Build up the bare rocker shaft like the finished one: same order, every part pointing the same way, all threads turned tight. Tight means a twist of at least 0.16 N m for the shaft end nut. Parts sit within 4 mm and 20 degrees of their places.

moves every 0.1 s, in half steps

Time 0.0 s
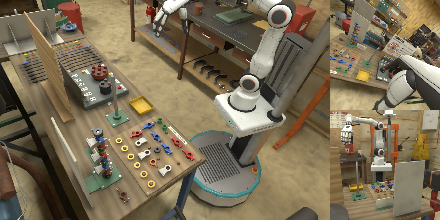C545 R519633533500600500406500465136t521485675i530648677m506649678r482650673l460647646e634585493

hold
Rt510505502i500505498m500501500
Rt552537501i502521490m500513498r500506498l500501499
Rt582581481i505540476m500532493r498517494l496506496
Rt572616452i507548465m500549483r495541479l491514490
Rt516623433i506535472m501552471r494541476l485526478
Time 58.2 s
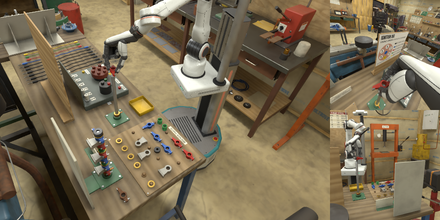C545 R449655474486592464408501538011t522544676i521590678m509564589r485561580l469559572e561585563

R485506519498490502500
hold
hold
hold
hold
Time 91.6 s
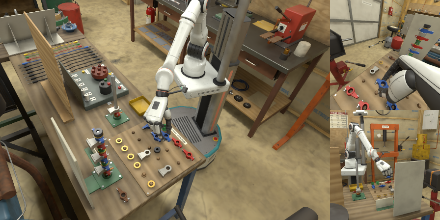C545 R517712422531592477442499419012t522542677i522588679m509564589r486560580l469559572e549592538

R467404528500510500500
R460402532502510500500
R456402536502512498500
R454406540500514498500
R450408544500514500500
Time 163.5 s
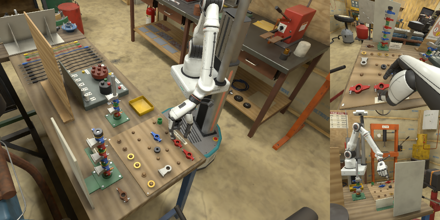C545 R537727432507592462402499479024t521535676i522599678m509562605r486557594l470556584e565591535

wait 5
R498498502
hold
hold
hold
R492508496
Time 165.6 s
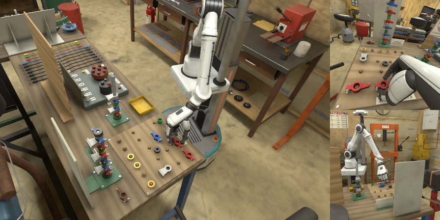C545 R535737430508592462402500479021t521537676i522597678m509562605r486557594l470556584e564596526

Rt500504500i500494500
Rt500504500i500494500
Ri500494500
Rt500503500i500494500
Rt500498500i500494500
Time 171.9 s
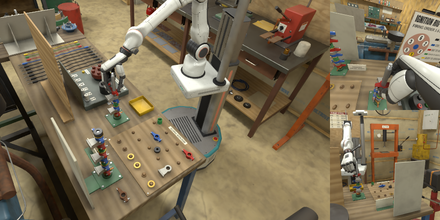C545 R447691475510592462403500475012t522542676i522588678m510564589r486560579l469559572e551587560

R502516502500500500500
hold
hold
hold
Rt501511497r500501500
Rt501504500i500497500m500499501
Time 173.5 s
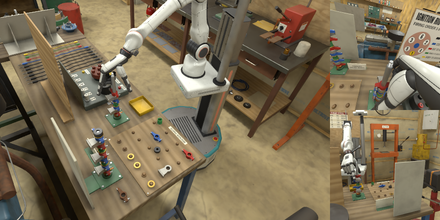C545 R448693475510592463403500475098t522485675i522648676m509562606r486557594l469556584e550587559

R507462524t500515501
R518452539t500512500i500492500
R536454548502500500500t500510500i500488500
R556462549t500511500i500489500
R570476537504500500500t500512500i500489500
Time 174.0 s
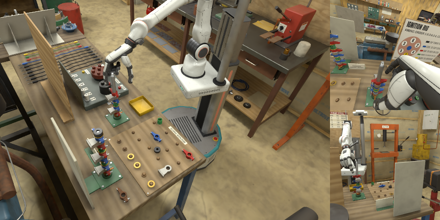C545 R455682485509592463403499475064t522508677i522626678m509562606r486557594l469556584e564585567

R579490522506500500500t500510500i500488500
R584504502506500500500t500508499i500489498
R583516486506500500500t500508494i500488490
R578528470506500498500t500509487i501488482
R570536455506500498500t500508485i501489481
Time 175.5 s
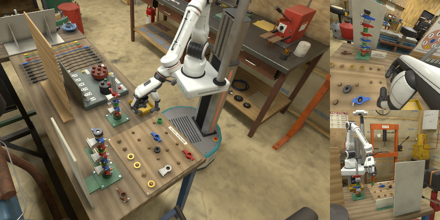C545 R491707450506596474403500478020t524537654i524595656m509562605r486557593l470556584e557587551

R490544427
R483540429500500500500i500501500
R479540429500500500500
R475538429500502502500
R473538431500502502500
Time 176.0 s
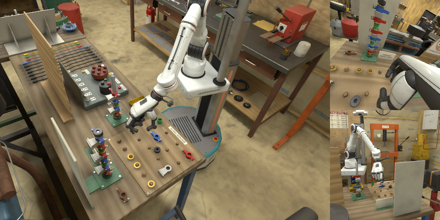C545 R487721428506597477402501478023t523535655i524598656m509562605r486557594l470556585e548596530

R469536430
R465534432
R465530436
R467524446500502502500
R474516459
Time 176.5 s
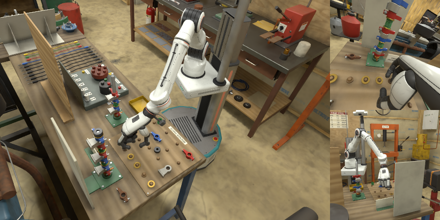C545 R480730412506597478402501478023t523535655i524598656m509562605r486557594l470556585e541609513

R483508475
R490500492
hold
hold
hold
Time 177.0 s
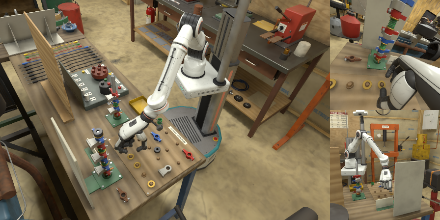C545 R477732407505598478402500479023t523535655i524598656m509562605r486557594l470556585e540612510

hold
hold
R500496502
hold
R500496502
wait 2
R494512498
R490528492
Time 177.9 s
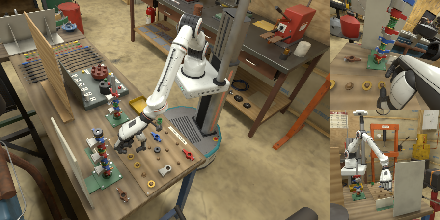C545 R476734406505598478402500479023t523535655i524598656m509562605r486557594l470556585e539612510

R492538494
R496534498
R500524502
R502516502
hold
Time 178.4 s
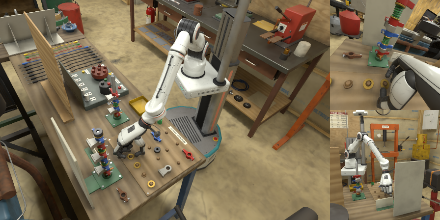C545 R475742405505598478402500479023t523535655i524598656m509562605r486557594l470556585e537617506

hold
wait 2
Rt501504500i500497500
Rt501506500i500495500
hold
Ri500495500
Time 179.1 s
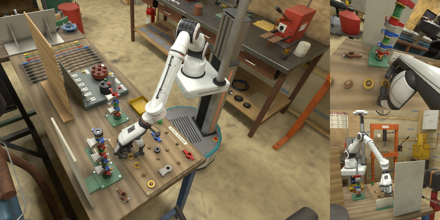C545 R475742405505597478402500479016t524540655i524594656m509562605r486557594l470556585e537617506

Ri501495500
Rt500501500i501495500
Rt500502500i501495500
Rt500499500i500499500
Rt500501499i500498499m500500499r500500499l500500499
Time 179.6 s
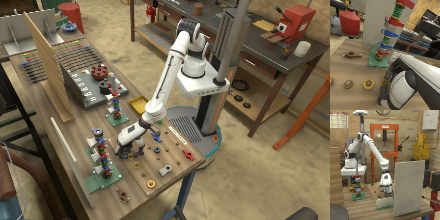C545 R475742405505597478402500479013t524541655i525589657m509562605r486557594l470556585e537617506

Rt500503498i500496498m500500496r500501496l500500496
Rt501506498i501495498m500499495r500500496l501500496
R500494502m500500495r500500496l501501496
R500488502t501507498i501494498m500500495r500500496l501501496
R500476502m500500495r500500496
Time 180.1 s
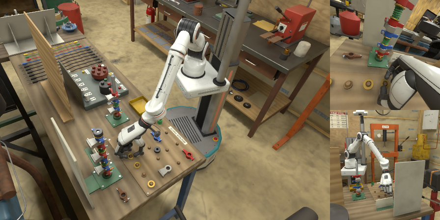C545 R475740405505597478402500479013t525541655i525589657m509561598r486557588l470557579e537617506

R500464506m500500496r500501496l501501497
R493442518i501493497m500500496r500501496l500501497
R485422529m500500496r500501496l500501497
R478408541m500500496r500501496l500501497
R476404549
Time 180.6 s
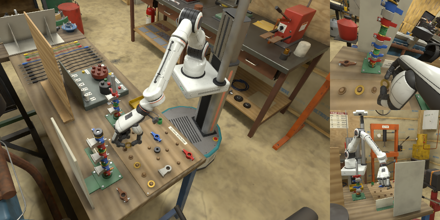C545 R472725410504597478402500479013t525541655i525589657m509561592r486558583l470558575e539608515

R475402555m500502498r499501497l500501497
R473404557500498500500
R473406559m500502498r499502498
R475406561
R475406563
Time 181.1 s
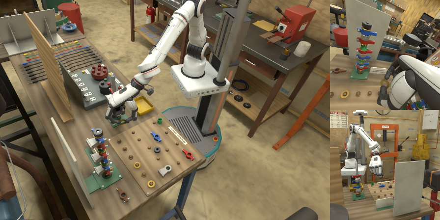C545 R464697427504597477402499478014t525541655i525589657m509564589r486560579l469559572e543596532

R475408565
R475410567502498498500
R477410569
R477414571
R476416575
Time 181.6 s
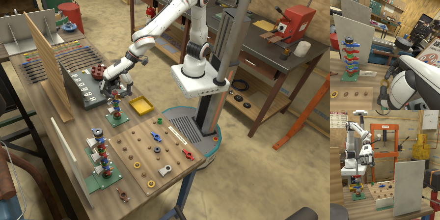C545 R458676443505597478403500477014t525541655i525589657m509564589r485560579l469559572e549589548

R476424583502498500500
R474434589
R471456597500498500500
R471478597500498500500
R474494585502498500500
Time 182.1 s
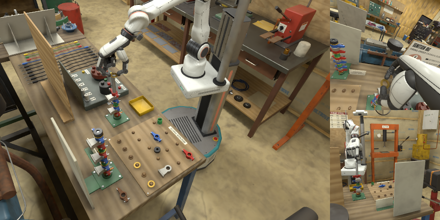C545 R450662468505597477403500475014t525541655i525589657m509564589r485560579l469559572e556586560

R479504561502496500500
R488506533
R497502512
hold
hold
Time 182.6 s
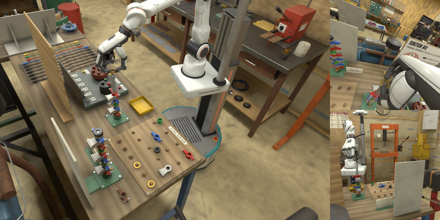C545 R448663474506597478404500474014t525541655i525589657m509564589r485560579l469559572e558585563

hold
hold
hold
R502500502
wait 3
R498510500
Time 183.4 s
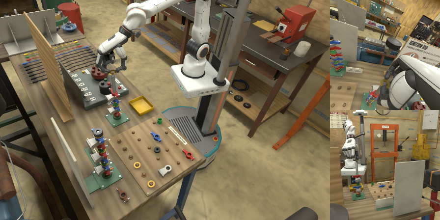C545 R448663474506597478404500474014t525541655i525589657m509564589r485560579l469559572e558585562

R494524500
R494530500
R498528502
R502528504496500500500
R502532504490500498500
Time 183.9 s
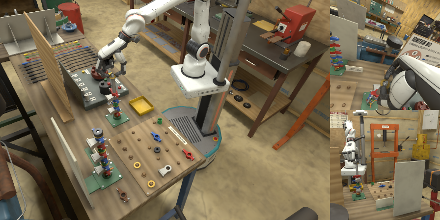C545 R447669474506597478404500474014t525541655i525588657m509564589r485560579l469559572e556586561

R500542504484498495500
R500550504478498495500
R502552504478498495500
R500550506480500495500
R500548504484500495500
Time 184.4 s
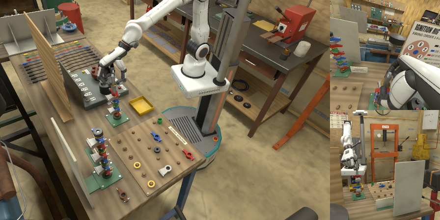C545 R448682473511592463404500472014t525541655i525588657m509564589r485560579l469559572e552586561

R500552504
R502546504498498500500
R502534502
R502518502
hold
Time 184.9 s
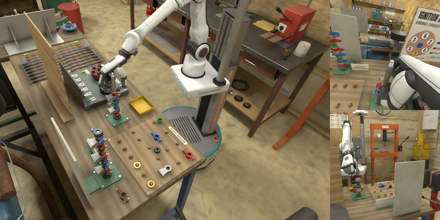C545 R448694473513590459404500470014t525541655i525588657m509564589r485560579l469559572e548587558

hold
hold
Rt499507498i501494498r500501500
Rt499502504i500499505m500500501
Rt501491515i497520519m500499505r500500502l500500501
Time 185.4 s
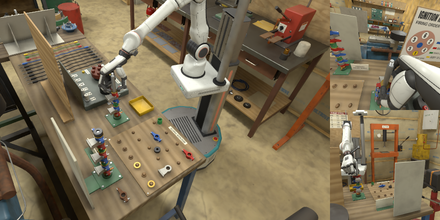C545 R448694473513590459404500471014t524541656i525588658m509564589r486560579l469559572e548587559

Rt499464522i495546521m500499508r500500505l501499504
Rt496450516i497551513m500501510r500496507l501498504
Rt499458506i500539500m500500509r500498507l501497509
Rt498477498m500500508l500498505
Rm500498506r500500503
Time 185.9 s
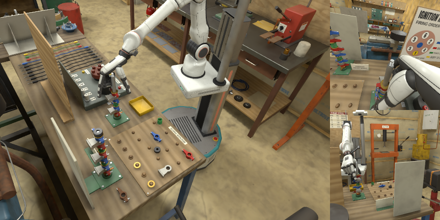C545 R448694473513590459404500471094t523489677i521647676m509563602r486558588l469556580e548587558

Rt498495499r500500503l501500502
Rt499497499r500500503
R500494504t500509501i500488502r500500505l501499504
R500484506t500514501i500482502
R497476514500504500500t500514501i500483501
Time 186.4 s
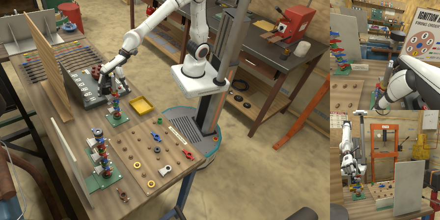C545 R447693474513590459404500471086t521492676i522637678m509562606r486557593l470555584e549587559

R493474524500508500500i500487500
R490480534500514500500t500503499i500488500
R492486540500518500500t500502498i500487500
R498494544502522500500t500508499i500487500
R508502544502524500500t500511500i500488500
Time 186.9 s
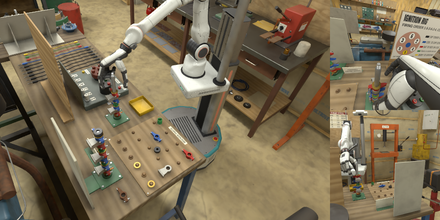C545 R445688482507590458401500484064t521503677i522616678m509562606r486557594l470555585e554586562

R516508539502522500500t500512500i500488500
R525514531502520500500t500512500i500488500
R531516526502518500500t500511500i500489500
R537518518502516500500t500511500i500495500
R541520512502514500500t500511500i500497500
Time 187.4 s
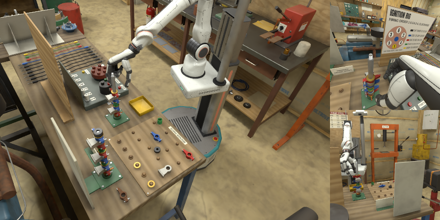C545 R451692490499591458400500503038t521521677i522599678m509561606r486557594l470555585e563585567

R542520510502512500500t500511500
R546520506502512498500t500501500
R550522500502514498500t500506499i500491498m500500498r500500498l500501498
R556524497502514500500t500503500i499499500m500501500r500499500l500501500
R562526493502514500500t500505500
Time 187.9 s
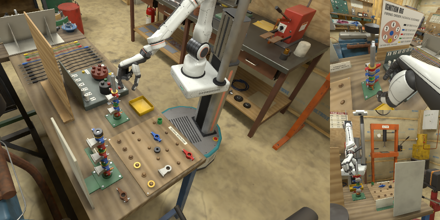C545 R464698491493591460401500516025t521532676i522594677m509561604r486557593l469556584e569585571

R565528491500514498500t500500501i500502500m500500501r500500501l501500501
R565528487500514498500t500509498i501491498m500500498r500501498l501500498
R565528483500514498500t500501500i500499500m499500500r500501500l500499500
R565528479502516498500t500507499i500495500m500500499r500500498l500500499
R563530479502516498500t500497501i499506501m500500502r500500501l500500501
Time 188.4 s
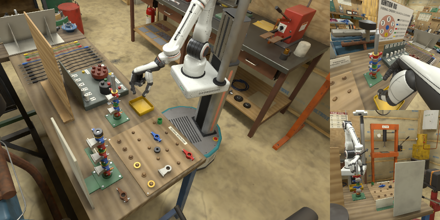C545 R481705487487591461405499531020t521537676i522594677m509562604r486557593l470555584e569585573

R561530475500514496500
R561530473500514496500
R559528473502514496500
R559530471502514496500
R558532467500514496500
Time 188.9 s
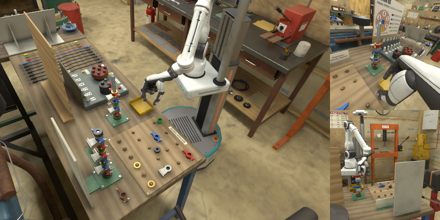C545 R497712480481592464410499544024t521535677i521598678m509562606r486557594l470556584e564585564

R556534467500514496500
R552534464500512496500
R548534464500510496500
R544534468500506496500
R535530474500504498500
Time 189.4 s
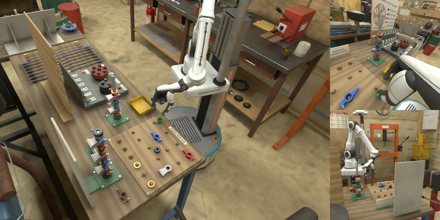C545 R509720471478592466415499553024t521535677i521598678m509562606r486557594l470556584e563588547

R525524481
R517518487
hold
hold
R500498502500500498500
